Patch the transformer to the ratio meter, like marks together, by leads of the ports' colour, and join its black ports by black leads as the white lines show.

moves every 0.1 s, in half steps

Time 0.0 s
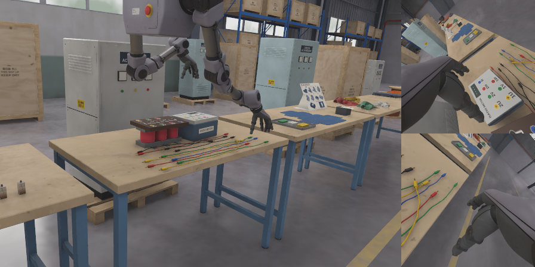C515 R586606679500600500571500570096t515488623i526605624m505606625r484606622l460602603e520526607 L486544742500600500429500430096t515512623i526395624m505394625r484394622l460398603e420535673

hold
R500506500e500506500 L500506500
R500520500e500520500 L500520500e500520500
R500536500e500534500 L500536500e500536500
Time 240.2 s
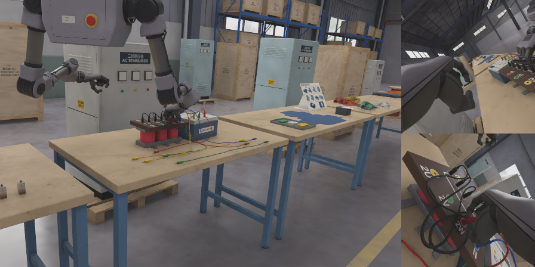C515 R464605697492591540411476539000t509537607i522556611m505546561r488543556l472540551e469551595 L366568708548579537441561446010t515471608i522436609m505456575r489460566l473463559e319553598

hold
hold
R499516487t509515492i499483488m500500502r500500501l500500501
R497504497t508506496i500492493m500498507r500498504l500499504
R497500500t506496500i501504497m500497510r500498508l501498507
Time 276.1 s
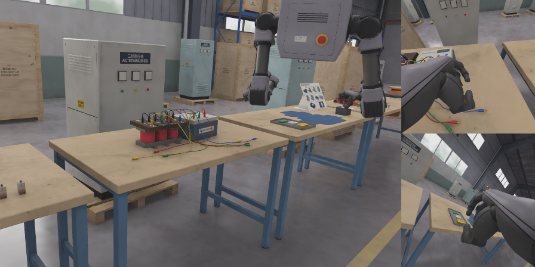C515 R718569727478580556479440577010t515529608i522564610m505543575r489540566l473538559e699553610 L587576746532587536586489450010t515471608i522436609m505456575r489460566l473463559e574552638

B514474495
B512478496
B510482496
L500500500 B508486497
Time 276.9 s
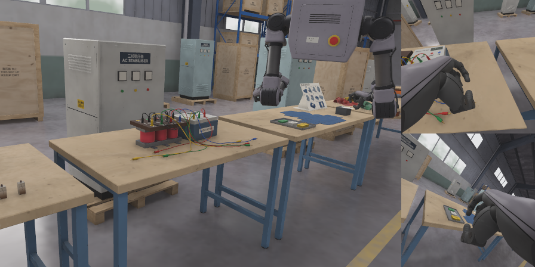C515 R732569727479580556480440577010t515529608i522564610m505543575r489540566l473538559e712553610 L601576748533587536585489449010t515471608i522436609m505456575r489460566l473463559e589552640

hold
hold
L499520501
L497540500501500501500
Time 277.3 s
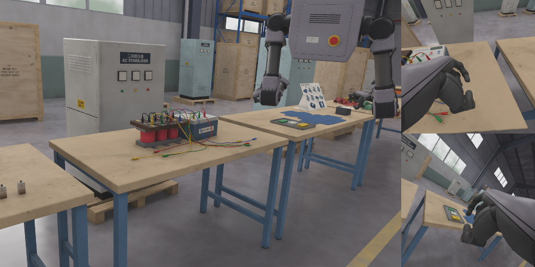C515 R732569727479580556480440577010t515529608i522564610m505543575r489540566l473538559e712553610 L601579748533587536585489449010t515471608i522436609m505456575r489460566l473463559e588552640

L496560501501498501500
L496574501501498501500
L494586503
L494596503501500501500
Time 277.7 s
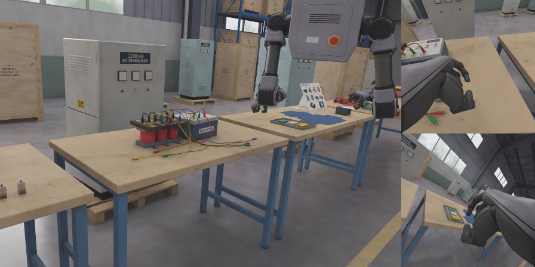C515 R732569727479580556480440577010t515529608i522564610m505543575r489540566l473538559e712553610 L600596749532587537586490449010t515471608i522436609m505456575r489460566l473463559e585552639

L494598503
L496598501
L496600501
L496592501499500499500
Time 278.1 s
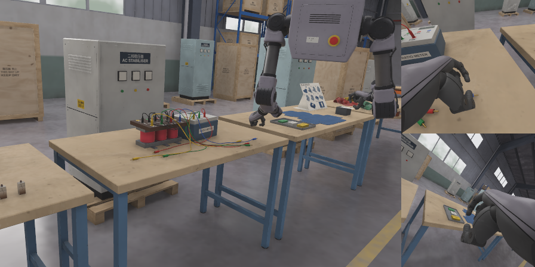C515 R732569727479580556480440577010t515529608i522564610m505543575r489540566l473538559e712553610 L599615749531587537586491449010t515471608i522436609m505456575r489460566l473463559e583552642

L496582501
L497572500499502499500
L500554500499502499500
L500538500
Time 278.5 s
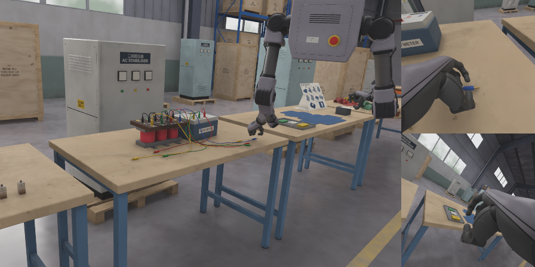C515 R732569727479580556480440577010t515529608i522564610m505543575r489540566l473538559e712553610 L598631749533587536585489449010t515471608i522436609m505456575r489460566l473463559e584554648

L499520501499500499500
hold
hold
hold
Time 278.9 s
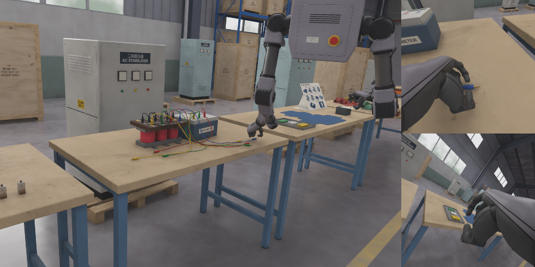C515 R732569727479580556480440577010t515529608i522564610m505543575r489540566l473538559e712553610 L598633750533587536585488449010t515471608i522436609m505456575r489460566l473463559e584554649

L489508503500504500500
L479516507500510500500
L480522508500512500500
L489524505500510500500
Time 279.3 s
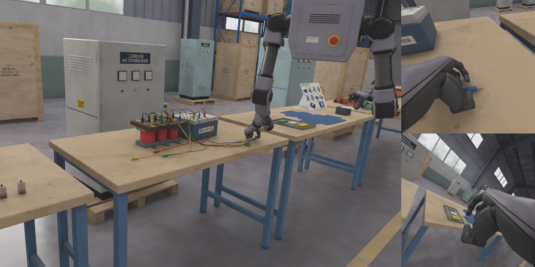C515 R732569727479580556480440577010t515529608i522564610m505543575r489540566l473538559e712553610 L595637751536587533581489443010t515471608i522436609m505456575r489460566l473463559e581554651

L494524503
L497518500500502500500
L500510500
L500504500
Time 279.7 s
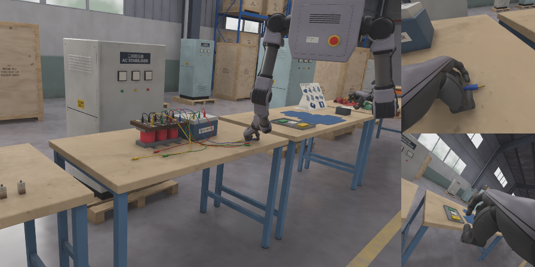C515 R732569727479580556480440577010t515529608i522564610m505543575r489540566l473538559e712553610 L594640751536587533581489442010t515471608i522437609m505456575r489460566l473463559e580554653

Li500500501
Lt500500501
Lt500499501i500501501
Lt500495501i499504501
Lt500495500
Li499505500
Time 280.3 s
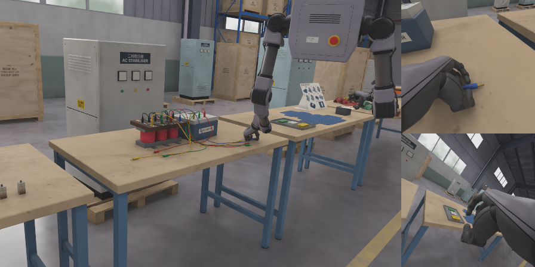C515 R732569727479580556480440577010t515529608i522564610m505543575r489540566l473538559e712553610 L594640751536587533580489442005t516468608i522440610m505456575r489460566l473463559e580554653

Lt500497500i500505500
Li500505500
Lt500501499i500502499
Lt501495497i500506496m500500497r500500498l500500498
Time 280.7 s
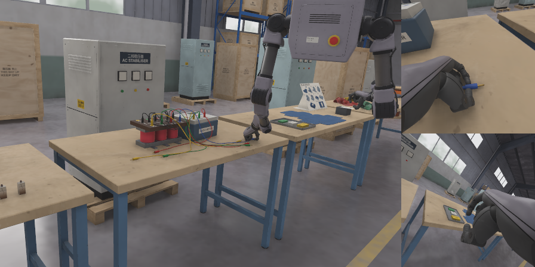C515 R732569727479580556480440577010t515529608i522564610m505543575r489540566l473538559e712553610 L594640751536587533580489442002t516467608i522444610m505456574r489460566l473463559e580554653

Lt501490495i499510493r500500497
Lm500500497r500500497l500500497
Lt501493498i500506498m500500497r500500497
L499496499t501492497i499507497m500500497r500500497l500500498
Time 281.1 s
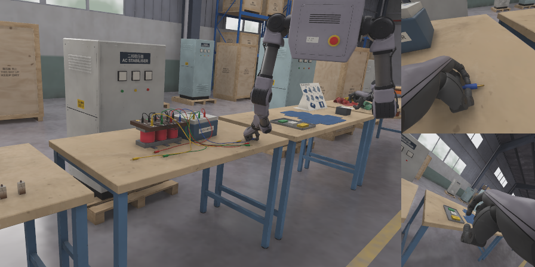C515 R732569727479580556480440577010t515529608i522564610m505543575r489540566l473538559e712553610 L594640751536587533581489442000t515466607i522445609m505456570r489460562l473463556e580554654

L499490499t501490497i499508496m500500497r500500497l500500498
L500482500t502491497m500500497r500500497l500500498
L501480501t502495498i500505498m500500497r500499497l500499498
L501486501m500500497r500499497l500499498
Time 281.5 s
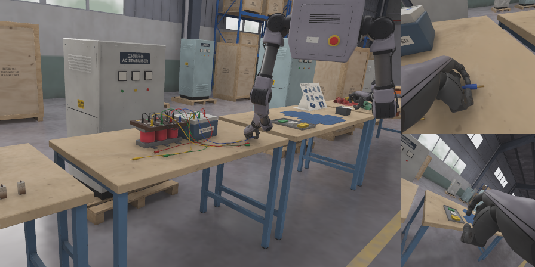C515 R732569727479580556480440577010t515529608i522564610m505543575r489540566l473538559e712553610 L594637751536587533581488442000t515466608i522445609m505456566r488459559l473462554e580554652

Lm500500497l500499498
Lm500500497r500499498l500499498
hold
L500496500
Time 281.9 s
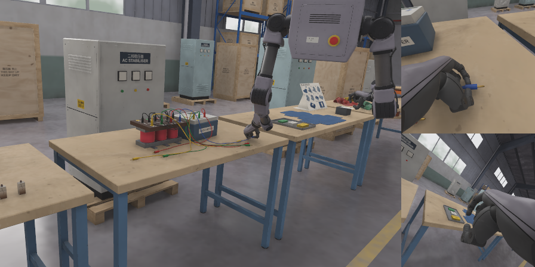C515 R732569727479580556480440577010t515529608i522564610m505543575r489540566l473538559e712553610 L594636751536587533581488442000t515466608i522445609m505456563r488458556l472461551e580554651

L499480501m500499499r500499499l500499499
L496460501
L489440503
L482426504499500504500
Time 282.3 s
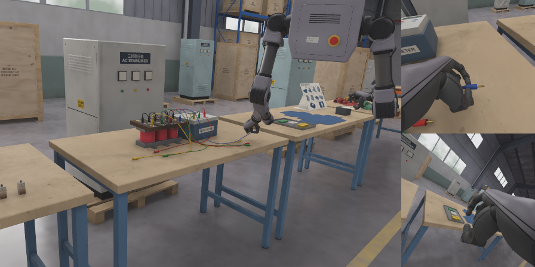C515 R732569727479580556480440577010t515529608i522564610m505543575r489540566l473538559e712553610 L593626751536588533581489442001t515466608i522445609m505455562r488457555l472460551e577553648

L470414507493502513500
L460406511487504521500t502493497i499506496
L449410516484506529500t502491496i499508495
L439416517480506534500t502490495i499509494
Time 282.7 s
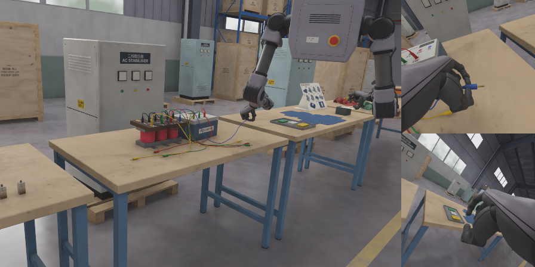C515 R732569727479580556480440577010t515529608i522564610m505543575r489540566l473538559e712553610 L583607753521595523580497440000t515466608i522445609m505455562r488457555l472460551e569551648

L429424519480506536500t503489494i499510494
L422432523480506536500t503487494i499511494
L419442523478506538500i499512493
L416448523477506539500t504486494i499513493
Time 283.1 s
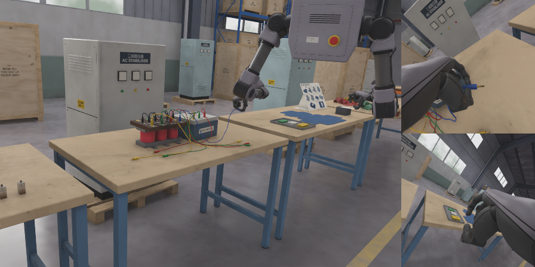C515 R732569727479580556480440577010t515529608i522564610m505543575r489540566l473538559e712553610 L565593757495600507576508436000t514465608i522445609m505455562r488457555l472460551e558548659

L413456523478506538500t504486493
L412464524478506538500
L409470524478506538500
L412476524480506536500t504487494i499511493
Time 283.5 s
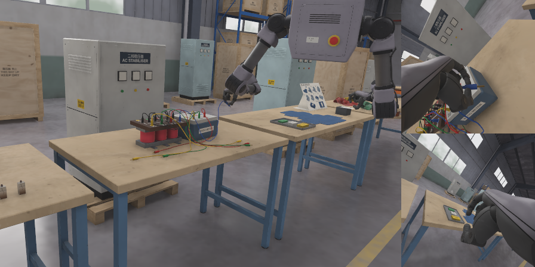C515 R732569727479580556480440577010t515529608i522564610m505543575r489540566l473538559e712553610 L547586761471596494570516431000t514465608i522446609m505455562r488457555l472460551e549543670

L408484523480506536500t504486493i499512492
L409490524480506536500
L406496524480506539500
L408504523480506539500
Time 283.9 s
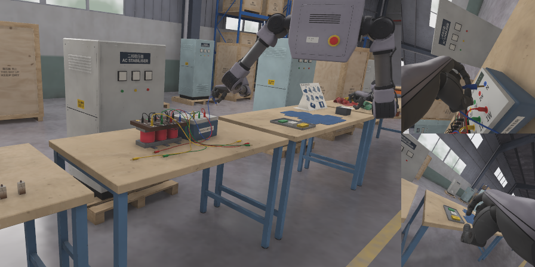C515 R732569727479580556480440577010t515529608i522564610m505543575r489540566l473538559e712553610 L524583766443580480560524424000t514465608i522445609m505455562r488457555l472460551e545539678

L408514523480506536500
L413524523483506531500
L430536517490506521500
L449546513
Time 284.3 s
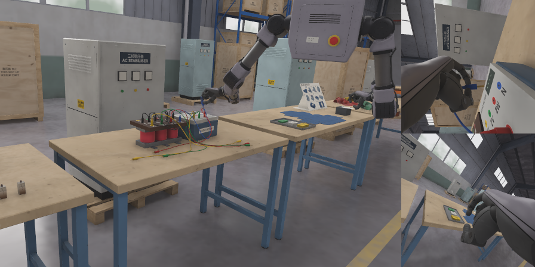C515 R732569727479580556480440577010t515529608i522564610m505543575r489540566l473538559e712553610 L507587770429565474553526419000t514465608i522445609m505455562r488457555l472460551e547539684

L473546507
L489538503
L497522500t504487494i499511494
L500508500500500500500t504492496i500507496r500499500
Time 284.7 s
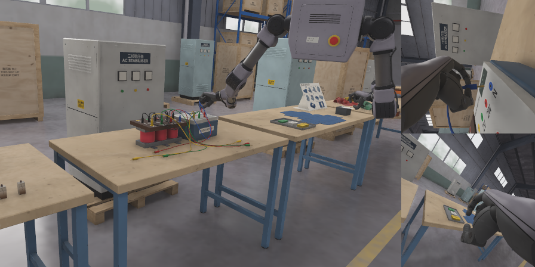C515 R732569727479580556480440577010t515529608i522564610m505543575r489540566l473538559e712553610 L503595771428565475552527419000t514465608i522445609m505455562r488457555l472460551e550540687

Lt504493497i500506497
hold
hold
Lt502493497
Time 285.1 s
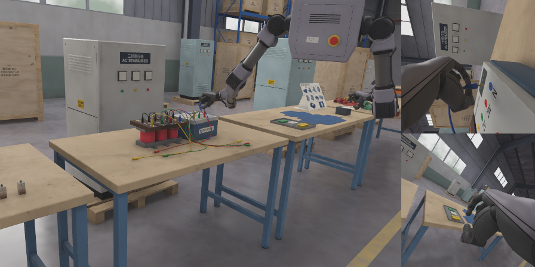C515 R732569727479580556480440577010t515529608i522564610m505543575r489540566l473538559e712553610 L503595771428564474553527419001t516466608i522445610m505455562r488457555l472460551e551540687

hold
L500502500
L503512497
L506520494
L504516496
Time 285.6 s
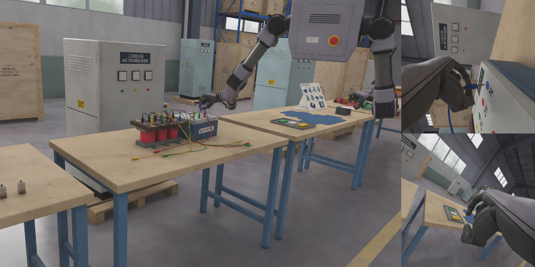C515 R732569727479580556480440577010t515529608i522564610m505543575r489540566l473538559e712553610 L504597770428564474553526419001t516466608i522445610m505455562r488457555l472460551e552541687

L499508499
L494504500
hold
L497502500
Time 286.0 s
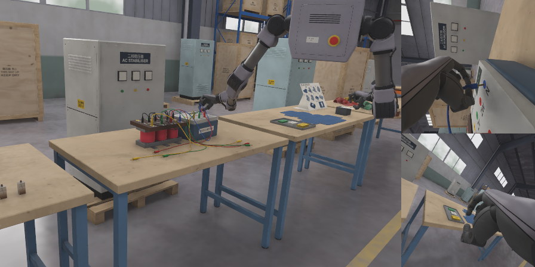C515 R732569727479580556480440577010t515529608i522564610m505543575r489540566l473538559e712553610 L503599770428564474553527419001t516466608i522445610m505455562r488457555l472460551e552541687

L496504501
L499504501
L503504503
L507502504
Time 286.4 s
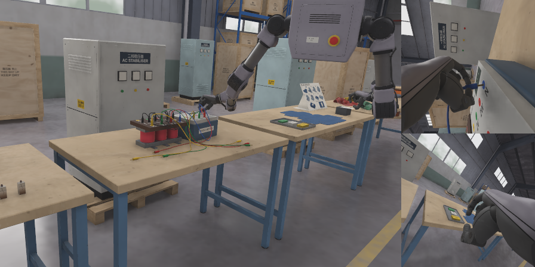C515 R732569727479580556480440577010t515529608i522564610m505543575r489540566l473538559e712553610 L503599770428564474553527419001t516466608i522445610m505455562r488457555l472460551e553542688

L508502506
L507502504
Lt502492496
Lt502491496i499508495
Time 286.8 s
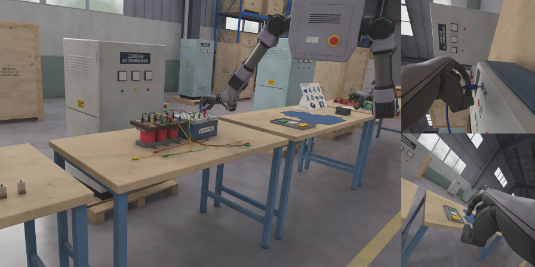C515 R732569727479580556480440577010t515529608i522564610m505543575r489540566l473538559e712553610 L504599771428564474552526419001t515466608i522445610m505455562r488457555l472460551e554542689

Lt502489495i499510494
Lt503486493i499512492
L503500503501500499500t503489495i499510494
L507500504501500496500t503491496i499508495
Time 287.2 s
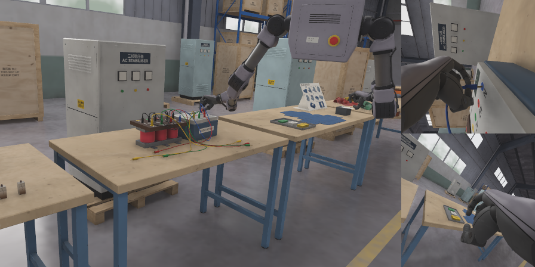C515 R732569727479580556480440577010t515529608i522564610m505543575r489540566l473538559e712553610 L504600771428565475553527419000t514465608i522445610m505455562r488457555l472460551e554542689

L508500506504500493500
L507502504506500492500t504489495i499510494
L501504501509498489500t503487494i499512493
L500506500510498485500t503485493i499514491
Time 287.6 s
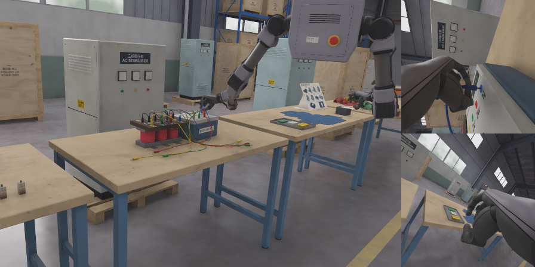C515 R732569727479580556480440577010t515529608i522564610m505543575r489540566l473538559e712553610 L506600772432569477554526420001t514466608i522445610m505455562r488456555l472460551e553541688

L499506499514498480500t504483492i499516490
L499506499516498476500t505482490i499517488
L497508497519498473500t506481490i499518488
L499506499520498472500
